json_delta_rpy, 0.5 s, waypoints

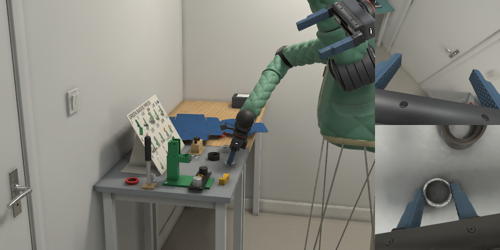R 543 -288 21, 31 0 -95, -1 -100 0, 43. L 219 761 704, 88 25 -40, 41 -82 41, 110. Base. Camera 235 1937 842, 21 -94 -28, -98 -22 -1

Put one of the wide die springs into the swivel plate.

{"right": {"position": {"x": 18.3, "y": 55.4, "z": 40.0}, "rotation": {"roll": 0.3, "pitch": 0.4, "yaw": 0.0}, "grip": 0.30}, "left": {"position": {"x": -0.4, "y": -0.7, "z": -0.2}, "rotation": {"roll": 0.0, "pitch": -0.1, "yaw": 0.0}}, "base": {"forward": 0.0, "left": 0.1, "turn_left": 0.0}}
